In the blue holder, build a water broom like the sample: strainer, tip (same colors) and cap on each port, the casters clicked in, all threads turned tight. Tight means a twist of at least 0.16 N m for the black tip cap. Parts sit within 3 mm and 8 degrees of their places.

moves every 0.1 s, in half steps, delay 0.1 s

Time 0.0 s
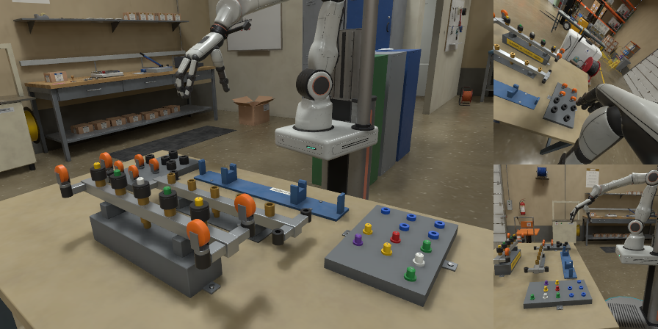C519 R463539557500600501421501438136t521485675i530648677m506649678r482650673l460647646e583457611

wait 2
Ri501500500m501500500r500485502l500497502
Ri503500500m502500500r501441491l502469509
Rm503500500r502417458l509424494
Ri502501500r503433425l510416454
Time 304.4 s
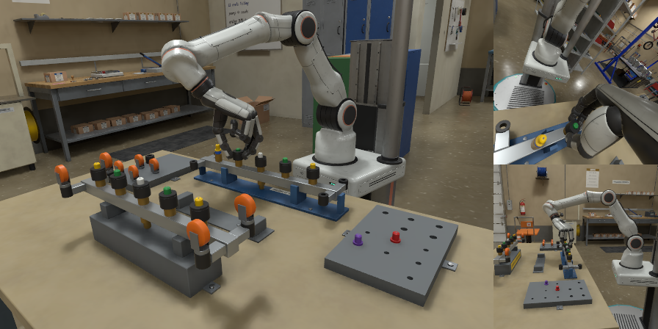C519 R491575485501600502600499501023t521542676i534587678m509586677r485561580l469559572e540492539

Rt504512497i499494498m500496498
R501500503t504511497
Rt503508498i499496499m500497499
R501498503498498499500t501503500i500498500m500499500
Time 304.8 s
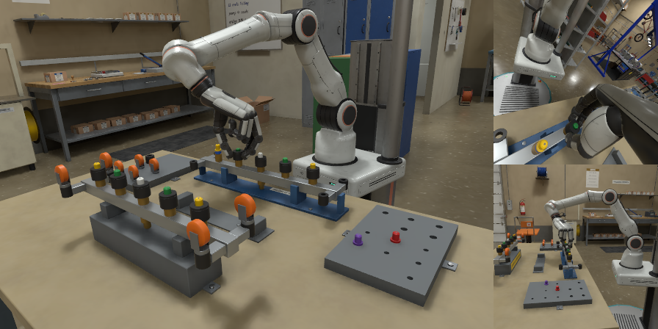C519 R491575485501600501600499499023t521542676i534587678m509586677r485561580l469559572e540492540

R501498503498494499500t500499500i500501500m500501500
R501498503500494500500t500499500m500501500
R501498503500490500500t500498500i500502500m500502500
R501498503500468500500t500498500i500502500m500502500
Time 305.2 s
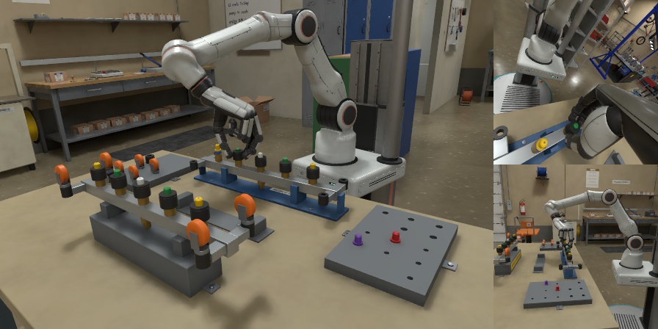C519 R491575485501600500600499503027t521540676i534588678m509587678r485561580l469559572e540492539

R502498501500444500500t500496500i500504500m500504500
R503500499500430500500t500498500
R502500501502424501500t500501500i500504500m500505500r500499502l500499502
R502500501502416501500t500501500r501498506l501496504
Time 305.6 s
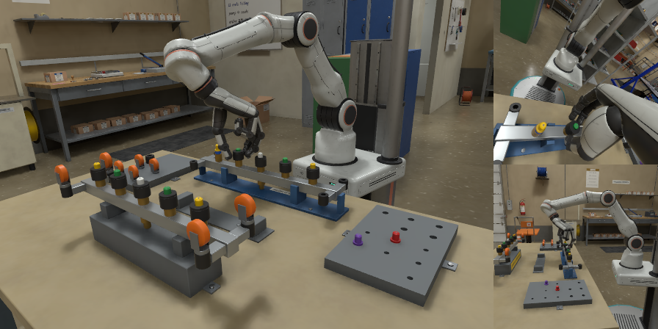C519 R491574485501600499586499551034t521537676i534593678m509592678r485560580l469559573e540494533

R503500499502406501500i500502500r501498505l500499506
R503500499504398501500m500501500r501498509l500499504
R502498501503396502500r500499506l501499507
R502498501502394501500r499499506
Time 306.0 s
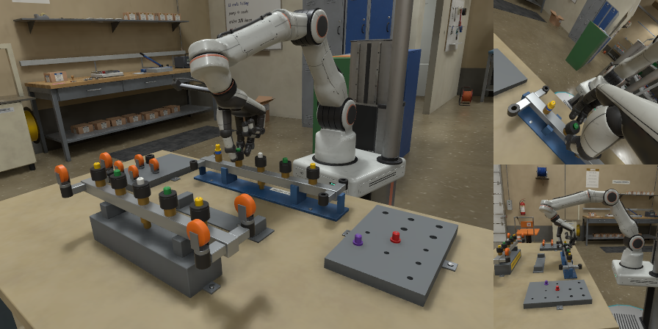C519 R491575485501600501538499593036t521538676i534595678m509595678r487557589l469557578e546493530

R501496503502392501500l501499504
R501496503502392501500r500500503l501500502
R502496501501392503500
R502496501499394502500r500500501
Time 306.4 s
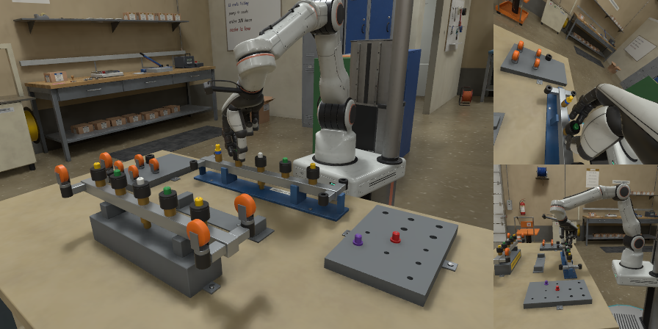C519 R490574485501600502458498591036t521538676i534595678m509595678r486557593l470555584e560485538

R503496502499398502500
R503498502499402502500
R503498502496404502500
R502496501496408502500
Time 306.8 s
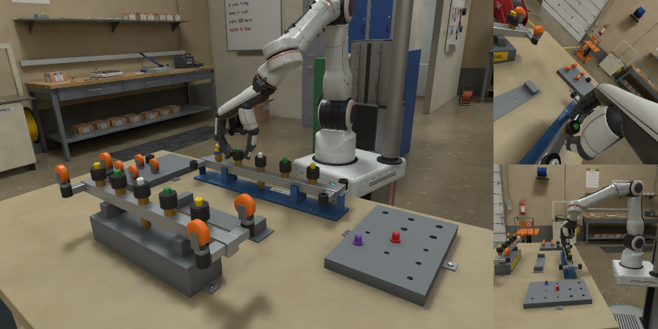C519 R491575485500600504407499536036t521538676i534595678m509595678r486557594l470556584e573478557

R501496503496414502500
R501496503497424501500
R502496504497436501500
R502496501494448501500
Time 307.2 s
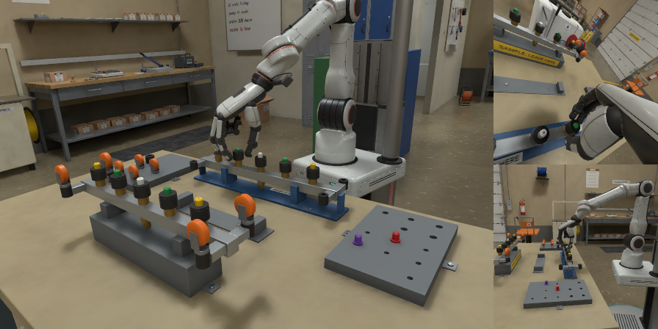C519 R491574485499600504403501474036t521538676i534595678m509595678r486557594l470556584e583478572

R500498500494456501500
R499498502497462501500
R501498503497468501500
R499498502497470501500
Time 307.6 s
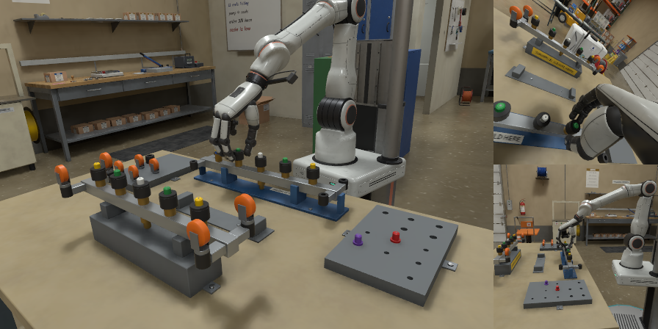C519 R491575485498600503417501445036t521538676i534595678m509595678r486557594l470556584e587478575

R499498502498470499500
R499498502498470499500
R499498502497470498500
R499498502497470498500
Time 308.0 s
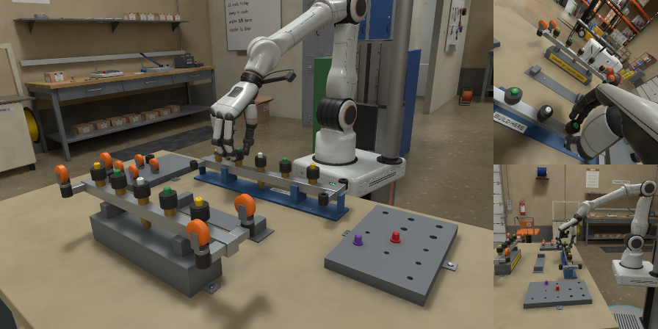C519 R491575485498600502434501425036t521538676i534595678m509595678r486557594l470556584e587478574

R499498502498468499500
R500498500498466499500
R500500500498464499500
R499500502498458499500
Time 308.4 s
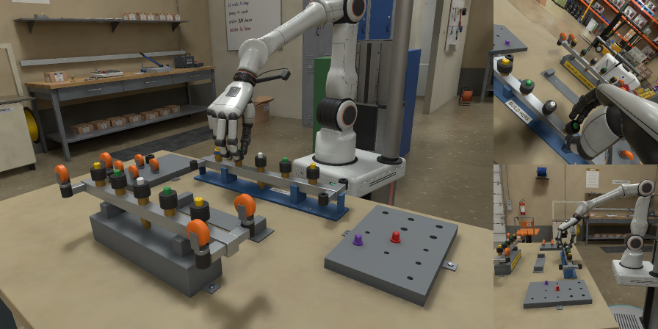C519 R491575485498600502453501412036t521538676i534595678m509595678r486557594l470556584e585478572

R499498502498454499500
R500498500498448499500
R500500500499442497500
R499502502499436497500
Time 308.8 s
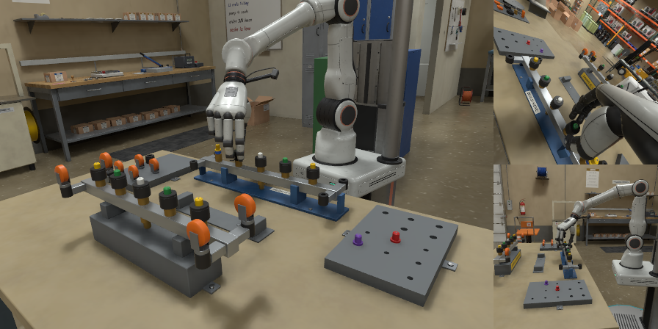C519 R491574485498600500495500400036t521538676i534595678m509595678r486557594l470556584e575478565

R499500502501430498500
R501500503501424498500
R501500503502420497500
R499502502502416497500
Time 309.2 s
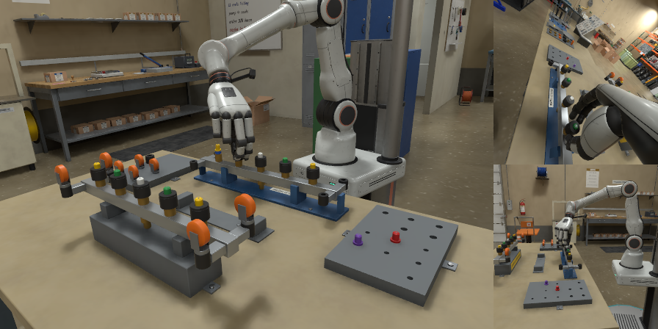C519 R491574485498600499550500413036t521538676i534595678m509595678r486557594l470556584e560480558

R500502500502416497500
R502502501503420495500
R501500503505430496500
R500500500504458498500
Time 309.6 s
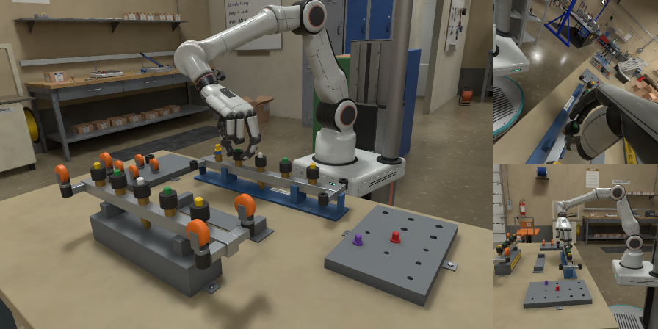C519 R491575485499600498587500451036t521538676i534595678m509595678r486557594l470556584e548485550

R500500500504486498500
hold
hold
R499500504503504499500t500502500i500498500m500497500
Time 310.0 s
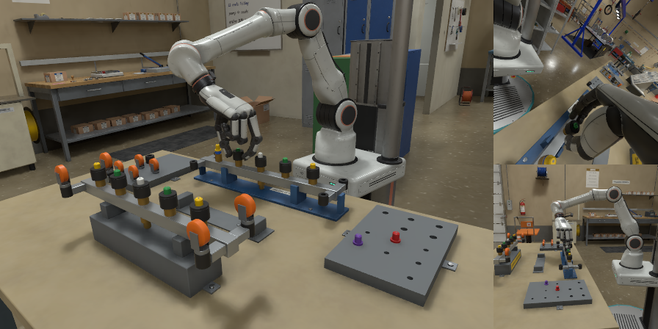C519 R491575485500600499593500462036t521538676i534595678m509595678r486557594l470556584e544487546

R497500505504506501500t500504500i500495500m500495500
R498498503503508499500m500495500
R501498503501508498500t500503500i500496500m500496500
R501498503500506500500t500503500i500501500m500501500
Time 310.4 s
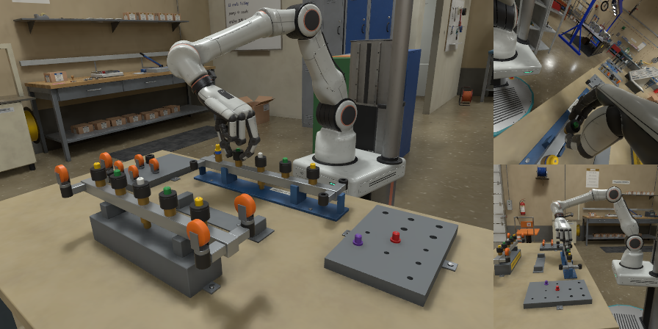C519 R490575485501600502591500458028t521541676i534591678m509591678r486557594l470556584e544488546

R501498503499512502500t500501500i499499500m500498499r500500499
R501498503499536502500t501507498i499495499m500495498r500500497l500500498
R502498504500560500500t501512497i499492498m500492497r500500496l501500496
R501498506499576502500t501514496i499492497m500492497r500500496
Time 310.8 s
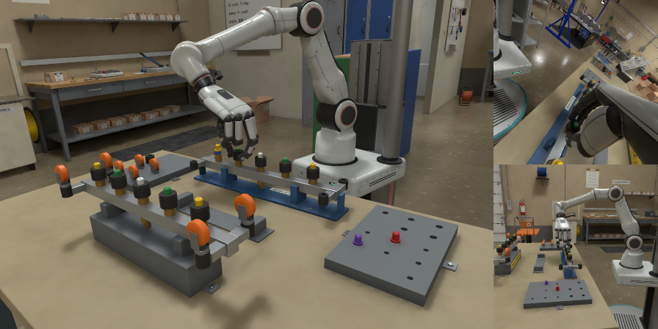C519 R490575485501600502577501436023t521545676i534589678m509589678r486557591l470556582e548485551

R501496506499584502500t502513496r500500496l501501496
R503496507498584503500t502514496i499492498m500491497r500500496l501501496
R504496505498580503500r500501496
R504496505498576503500i498491498r500501496l500501497
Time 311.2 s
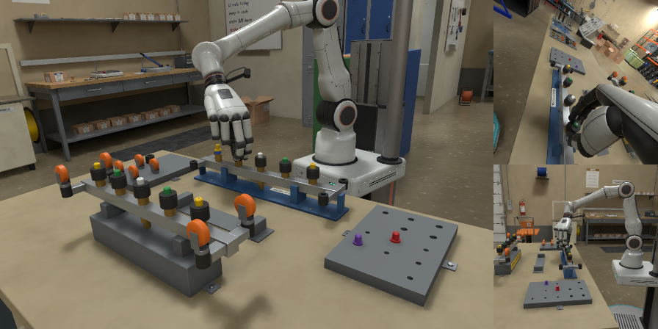C519 R491575486502600502524502403022t520545675i534589678m509589677r486557586l471557577e564479560

R504496505499572504500r500501496l500501497
R504496505499566504500
R503496502499560504500t503513497r499501497l500501497
R503496502499552504500
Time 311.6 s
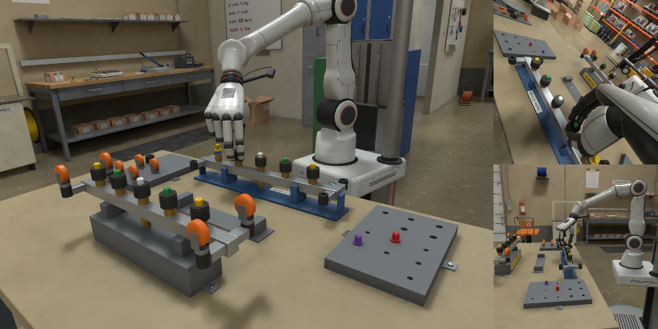C519 R491575486502600502479502402022t521545676i534589678m509589678r486558582l470558574e576478566

R503496502501546503500i499492498m499492497r499502498
R503498502501542503500
R503498502501540503500t502511497i499493498m500493498r500502499l500501500
R503498502501536503500t502509497i499494498m500494498r500502499
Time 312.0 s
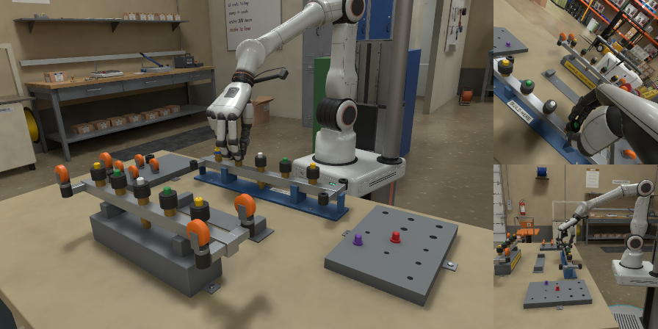C519 R491575485501600501447502415022t521545676i534589678m508589678r486559580l469559572e584478571

R503498502502532501500t502508498
R503498502502530501500t502507498m500494498
R503498502502530501500t502508498
R503498502502530501500t502509498
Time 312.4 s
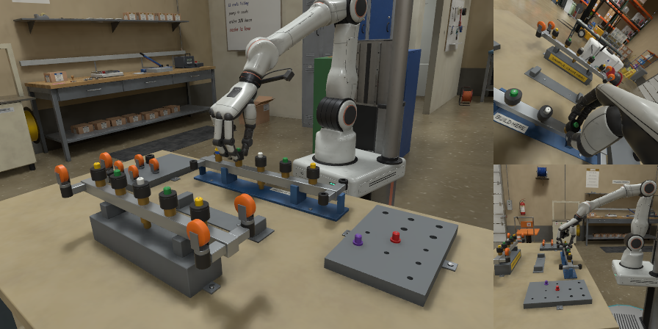C519 R491575485501600501426501433023t521545676i534589678m509589678r486561580l469560572e588478575

R503498502502530501500t502510497
R503498502500530500500
R503498499500532500500
R503498499502538501500i498493498m499493497
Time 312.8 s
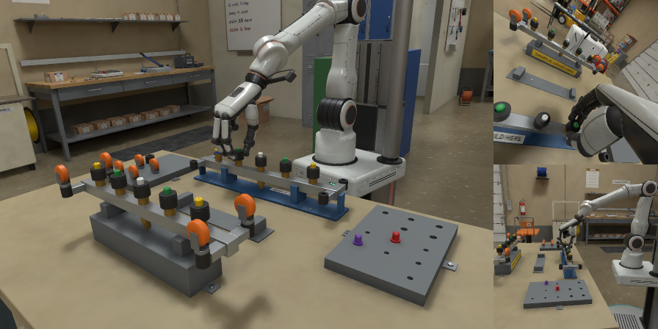C519 R491575485501600500414501450023t522545676i534589678m509589678r486561580l469560572e588478576

R503498499502544501500t502511497
R503498499503550499500m500492497
R502498501503560499500t502512497i499492498
R501498498503574499500t502513497i499491498
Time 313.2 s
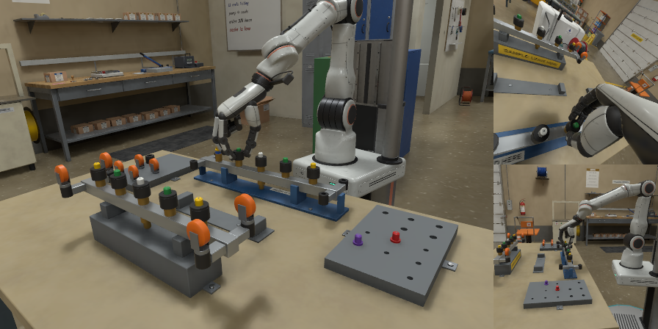C519 R491575485500600500401500483023t522545676i534589678m509589678r486561580l469560572e585478574

R501498498503584499500
R501498498503592499500t502512497i498492498
R501498498503596499500t502510497i498493498m499493497
R499498497503598499500t501508498i499495498m499495498
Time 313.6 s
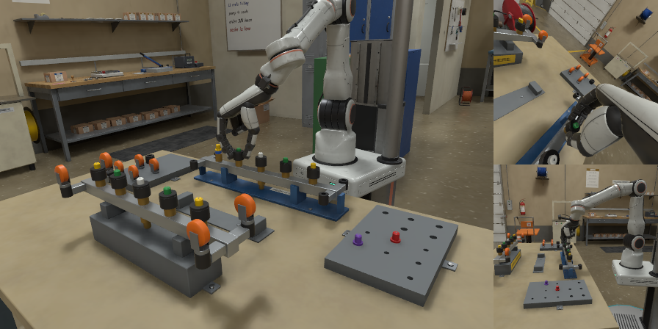C519 R491574485499600499412500547023t522545676i534589678m509588678r486561580l469560572e576478562

R498498499504602498500t501507498
R498498499504604498500t501506499i499496499m500496499
R498498499502606497500t501507498
R497500501501608498500t501509498i499495499m500496498
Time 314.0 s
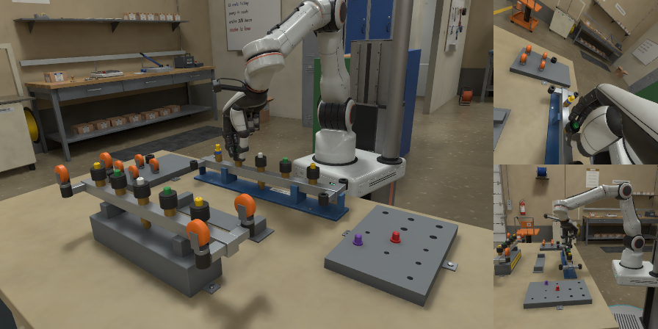C519 R491574484498600501479499598024t522544676i534589678m508588678r486561580l469560572e559485537

R497500501501608498500t501508498
R496500502499606497500t501507498i500496499
R498500503499606497500m500496499
R498498503498602499500i499496499
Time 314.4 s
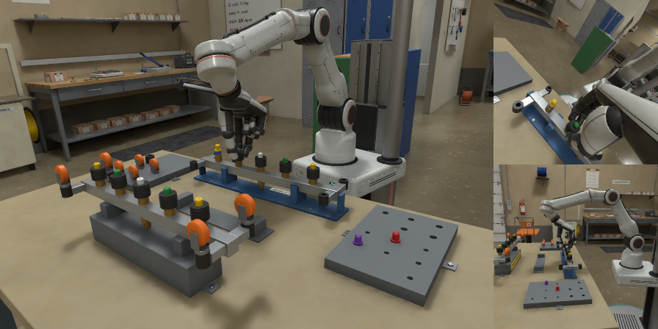C519 R490575484498600502549499587023t521544676i534589678m508588678r486561580l469560572e548492530

R498498503498596499500t502508498
R498498506498588499500m500495498
R498498506498574499500
R499498504496544499500t503508498m500496498
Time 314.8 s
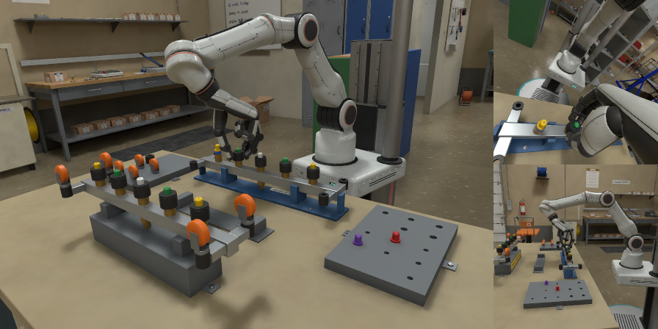C519 R490575485499600503593500536023t521544676i534589678m509588678r486561580l469560572e539495533

R499498504496516499500
hold
hold
R501498503500526500500t502507499
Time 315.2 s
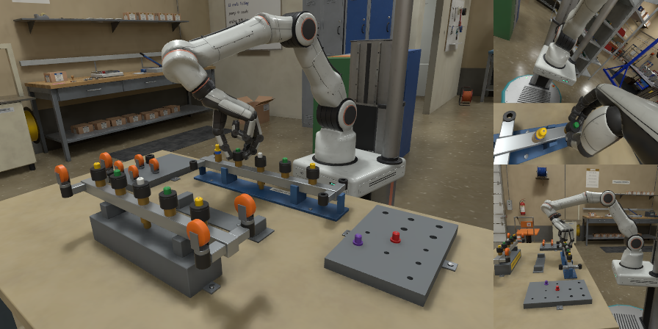C519 R490575485500600502597500523023t521544676i534589678m509588677r486561580l469560572e539494535

R499498504500550500500t502508498i499495499
R499498504498538499500t502510497i499495498m500495498
R499498504497514501500
Rt502508498
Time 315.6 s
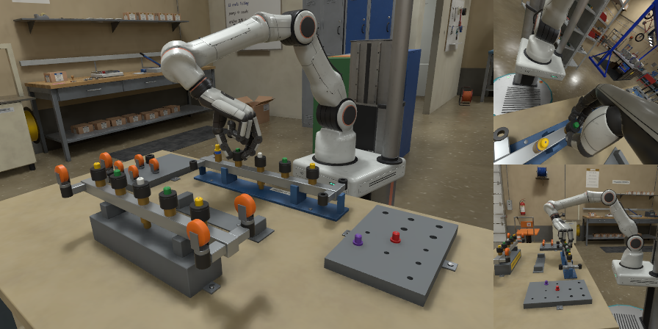C519 R490575485501600502600499499023t521544676i534589678m509588677r486561580l469560572e539493539

Rt502509498
hold
R501496503500498500500t501503499i500498499m500498499
R501496503500494500500t500499500i500501500m500501500
R502498501500492500500t500499500i500501500m500501500
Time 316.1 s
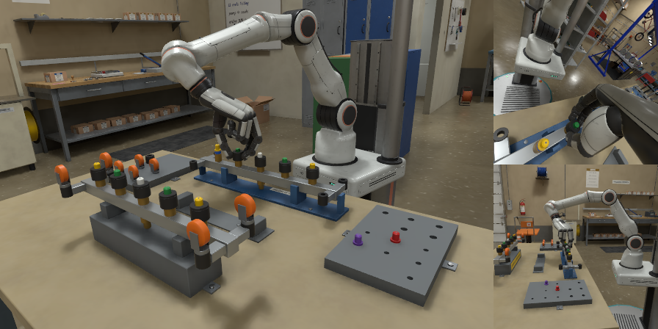C519 R490575485500600502600500499023t521544676i534589678m509588677r486561580l469560572e539492539

R502498501500488500500t500498500i500502500m500502500
R502498501500468500500t500498500i500502500m500502500
R502498501500446500500t500497500i500503500m500503500
R503500499502432501500t500499500m500503500
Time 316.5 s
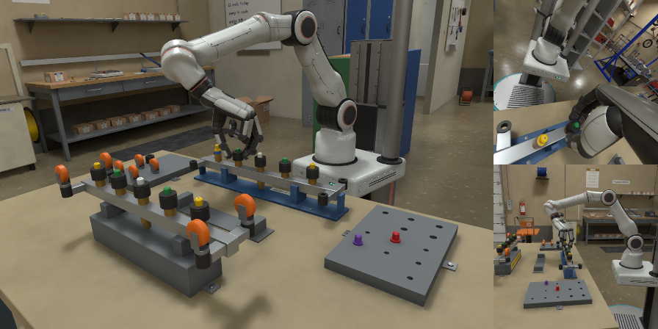C519 R490575485500600501599500513028t521542676i534592678m509591678r486561580l469560572e539493537

R504500498502422501500t500499500r500499501l500499501
R504500498503412499500t500499500i500501500m500502500r500496504l501497504
R503500499503404499500t500498500r500497509l502496505
R504500501503398499500i500501500l501498507
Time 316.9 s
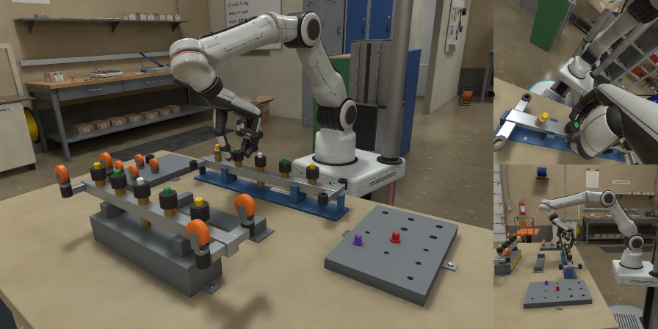C519 R490575485499600500576500565033t521540676i534594678m509594678r486559581l469558574e542494531

R504498501502396501500r500500504
R504498501503394502500r500500503l501499503
R503498502503392502500r500500503l500500502
R505498503502394501500t501499501r500500503l500500503
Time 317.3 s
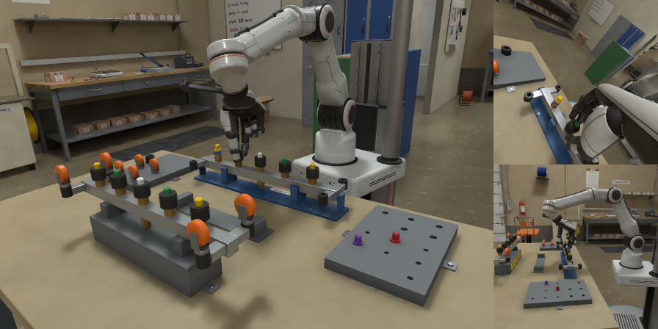C519 R490575484500600501506499600035t521539676i534595678m509595678r486557589l470555581e553489533

R505496503499394502500r500500503
R503496502499396502500l501500502
R505496503499398502500
R504498505499400502500
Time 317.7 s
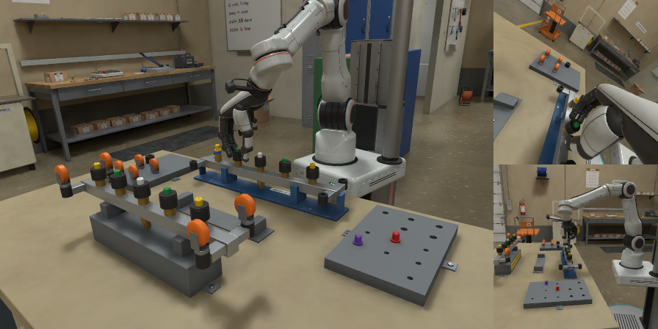C519 R491575484500600501432499574036t521537677i534595678m509595678r486557593l470555584e568480548

R504498505497404501500
R502498504497410501500
R501496506496416502500
R501496506496426502500
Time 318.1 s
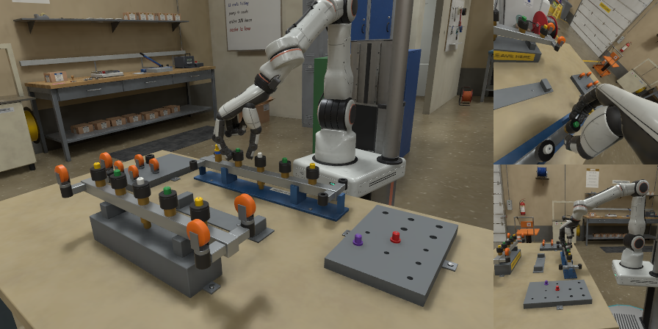C519 R491575485501600503400501501036t522538677i534595678m509595678r486557593l470555584e581478571

R502498504494438501500
R501498503496450499500
R498498503497458501500
R498498503497464501500
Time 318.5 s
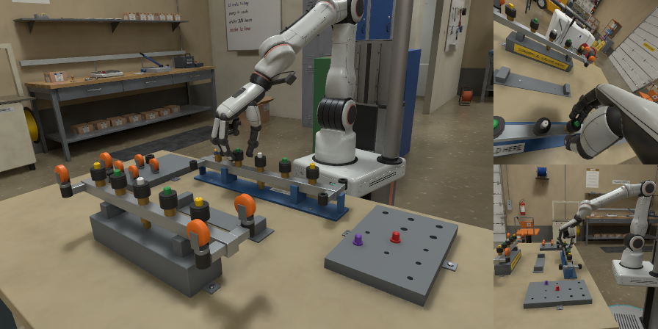C519 R492575485501600502409501457036t522538677i534595678m509595678r486557593l470555584e587478575

R499498502497468501500
R499498502497468501500
R499498502497470501500
R499498502498472499500
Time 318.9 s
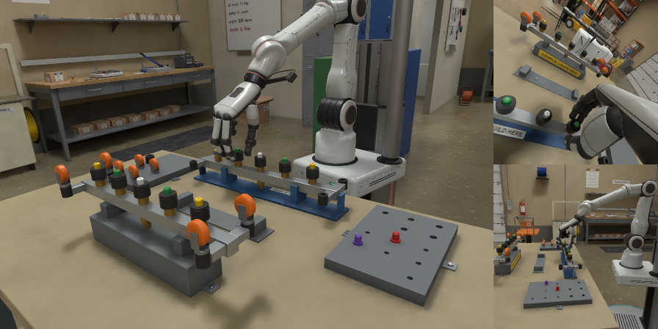C519 R492575485500600502421501438036t522538677i534595678m509595678r486557593l470555584e588478575

R499500502498470499500
R499500502498470499500
R499500502498468499500
R499498502498464499500
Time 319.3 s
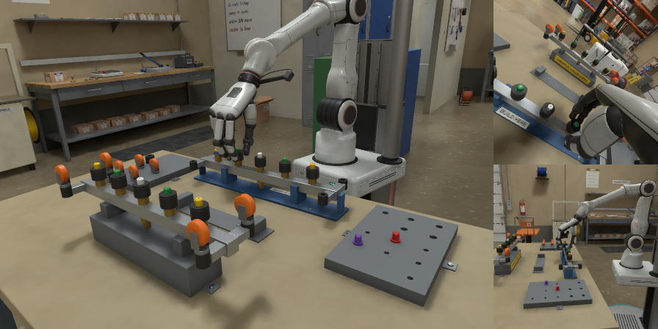C519 R491575486500600502438502422036t522538677i534595678m509595678r486557593l470555584e587478573

R499498502498462499500
R499498502498458499500
R499500502499454497500
R498500503499446497500
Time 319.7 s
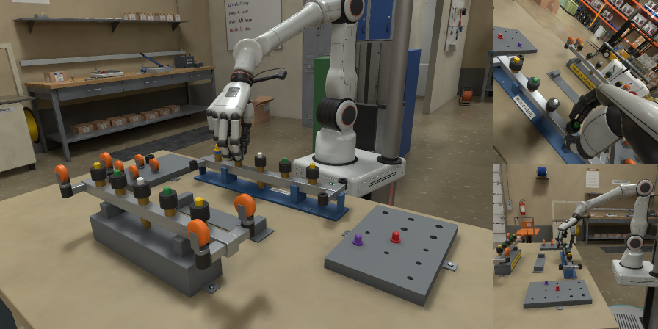C519 R491575486499600502463501407036t522538677i534595678m509595678r486557593l470555584e583478570

R496500502499440497500
R497500501499434497500
R499502502499430497500
R499502502501424496500
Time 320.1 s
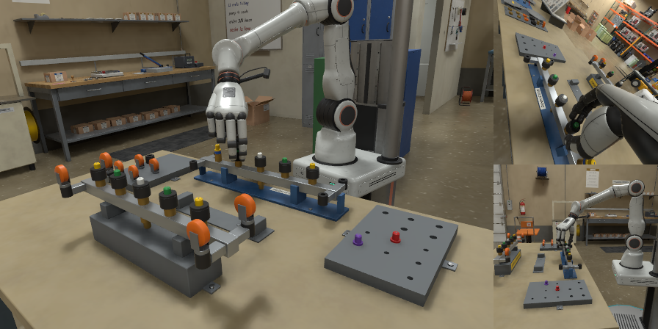C519 R491575486499600501515501401036t522538677i534595678m509595678r486557593l470555584e567478562

R497500501502420497500
R498500499502416497500
R500502500502416497500
R498502499503422495500
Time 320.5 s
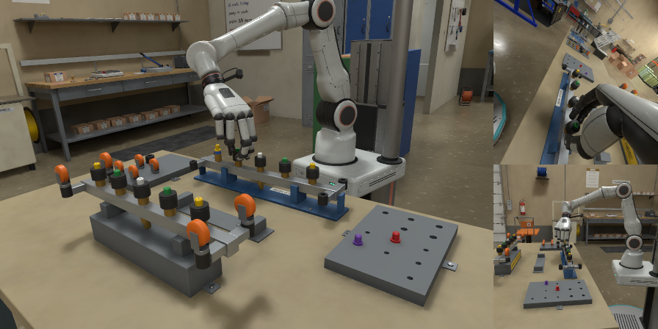C519 R491575486499600500563501423036t522538677i534595678m509595678r486557593l470555584e554482555

R498500499505430496500
R500500500504458498500
R502502501504486498500
hold
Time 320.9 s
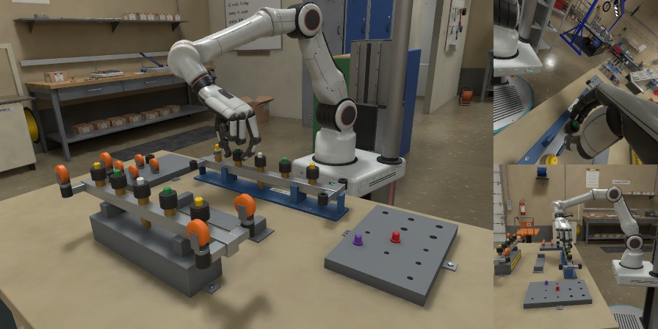C519 R490575485499600500592501461036t522538677i534595678m509595678r486557593l470555584e544487546

hold
R501498503501504498500t500504500i500498500m500498500
R501498503500506500500t500506500i500496500m500495500
R499500504500508500500t500506500i500496500
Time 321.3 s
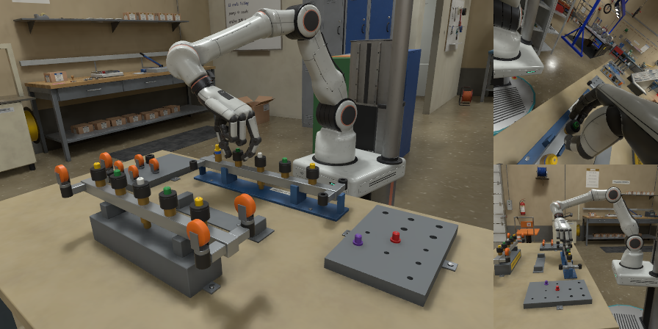C519 R490575485501600502592500461035t522538677i534594678m509595678r486557593l470555584e543488546

R501498503500508500500i500496500m500496500
R501498503500506500500t500501499i499500500m500500499
R502498504499510502500t500506498i499498499m500498499r500500497l500501498
R502498504499536502500t501510497i499496499m500496498r500500496l501500496
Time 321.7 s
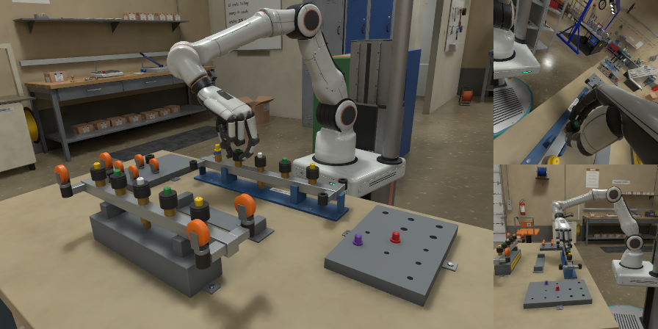C519 R490575486501600502590500456026t522544677i534591678m509591678r486557593l470555584e544488547

R502498504500562500500t501510497m500495498r500500496l501501496
R502496504500578500500t501511497i499495499m500494498r500500496l501501496
R502496504499582502500t502512497i499494498m500493498r500500496l501501496
R505496503498584503500t502513497i499493498r500501496l500501497
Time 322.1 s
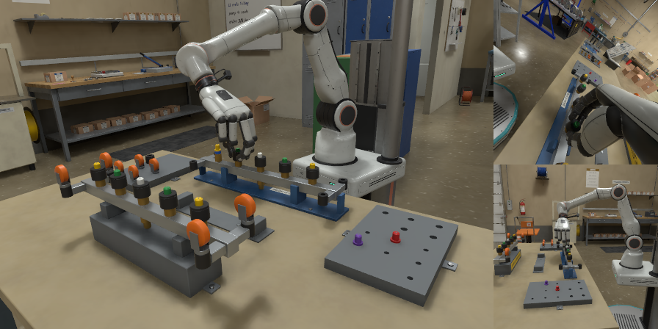C519 R490576486502600503559501419023t521546676i533590678m509590677r486557588l470557579e555482556

R505496503498580503500t502514496m500493497r500501496l500501497
R503496502498576503500t502515496i499493498m500492497r499501496l500501497
R503496502499574504500r499501496l500501497
R503496502499566504500
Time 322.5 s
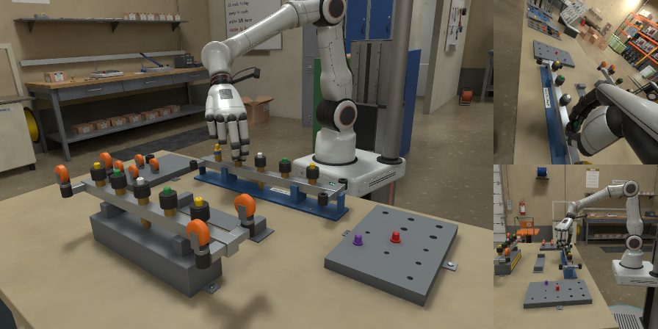C519 R491576486503600502504502400022t521546676i533590677m509590677r486558583l470558575e572478564

R503496502499560504500r500502498l500501498
R503496502499554504500
R503496502499548504500
R502496501499542504500r499502499
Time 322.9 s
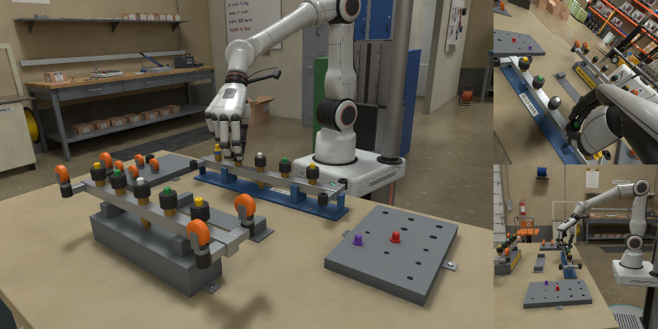C519 R491575486502600502465502406022t521546676i534590677m509590677r486560580l469559573e581477569

R502496501501538503500
R502498501501534503500
R502498501501534503500
R502498501500532500500
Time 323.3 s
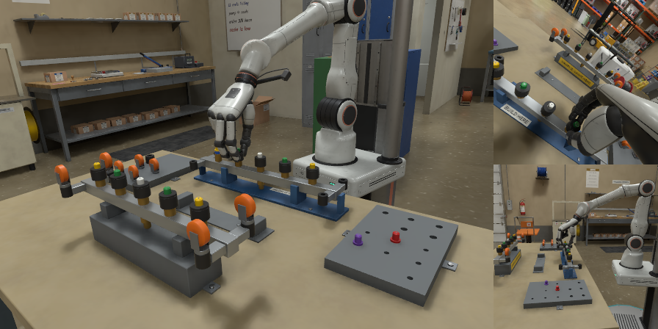C519 R491575486501600501439501421022t521546676i534590677m509590677r485561580l469559572e586478573

R502498501500530500500
R502498501502528501500
R502498501502528501500
R502498501502532501500
